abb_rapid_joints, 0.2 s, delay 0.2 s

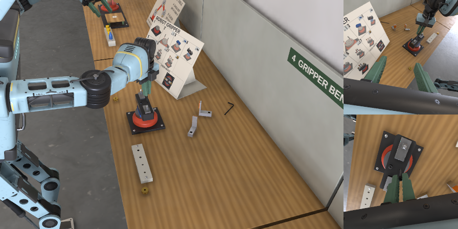R joints 95 1 -80 54 -103 92 -72, 569 -4 161, 0 1 -100, 83 56 0, 9. L joints 60 83 -28 101 -54 67 -45, 466 393 370, 44 -69 -57, -84 -54 0, 60. Torso joints 489. Base. Camera 345 -1103 938, 23 75 -63, 96 -29 1
T_ROB_R: MoveAbsJ [95.1,1.3,-80.2,54.5,-102.8,92.1,-71.6], vmax, fine, tool0;
T_ROB_R: g_MoveTo 8.6;
T_ROB_L: MoveAbsJ [59.6,83.0,-27.6,100.5,-54.3,67.3,-44.6], vmax, fine, tool0;
T_ROB_L: g_MoveTo 59.6;
Set_torso [489.3];
Set_base [0.0,0.0,0.0];

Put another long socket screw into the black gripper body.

T_ROB_R: MoveAbsJ [93.1,1.0,-81.2,53.5,-103.8,89.9,-72.1], vmax, fine, tool0;
T_ROB_R: g_MoveTo 0.4;
